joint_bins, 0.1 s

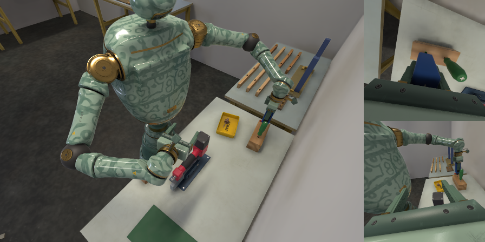R joints 44 49 -47 103 -67 88 -103, 355 -107 385, -38 91 -17, 92 38 -1, 85. L joints 70 62 -87 81 -122 84 11, 465 440 178, 1 0 -100, 26 -96 0, 42. Torso joints 464. Base. Camera 682 -433 968, -48 45 -75, 67 74 2

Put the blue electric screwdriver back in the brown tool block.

128 128 128 128 128 128 128 196 128 128 128 129 128 127 129 73 128 128 128 128
